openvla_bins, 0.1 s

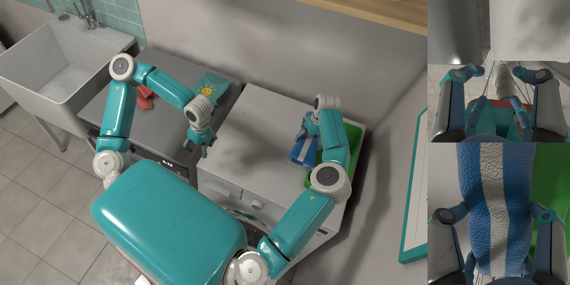R 382 -21 1107, 3 49 87, 31 82 -48, 95, tips 0 -56 123, 50 0 123, 0 53 123, -50 0 123. L -49 17 1030, -1 55 83, 95 -26 18, 60, tips 0 37 123, 37 0 123, 0 -37 123, -37 0 123. Base. Camera 1871, 1 -55 -83

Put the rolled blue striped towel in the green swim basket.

141 134 125 128 128 128 162 128 128 128 128 128 128 128 128 128 128 128 128 128 128 128 128 128 128 121 128 128 128 128 128 128 128 128 128 128 128 128 128 128 128
